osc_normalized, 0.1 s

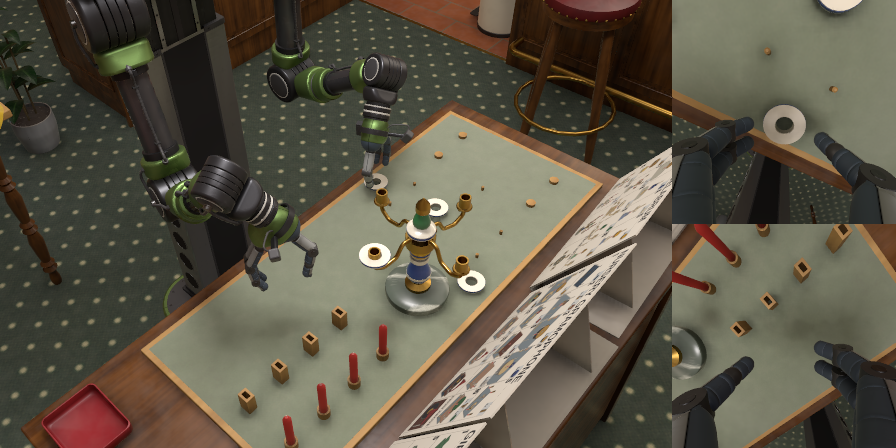R 531 -246 153, 13 -3 -99, -57 -82 -5, 65, tips 0 -42 145, 12 41 146, -12 41 146. L 392 158 58, 0 2 -100, 40 -91 -2, 65, tips 0 42 146, 12 -41 147, -12 -40 146. Base. Camera 1182 -725 1112, -50 48 -72, 72 70 -4

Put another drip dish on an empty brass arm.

[-0.004, -0.003, -0.006, 0.000, 0.000, 0.000, -0.03, 0.000, 0.000, 0.000, 0.000, 0.000, 0.000, 0.000, 0.000, 0.000, 0.000, 0.000, 0.000, 0.000, 0.000, 0.000, -0.04, 0.000, 0.000, 0.000, 0.000, 0.000, 0.000, 0.000, 0.000, 0.000, 0.000, 0.000, 0.000]
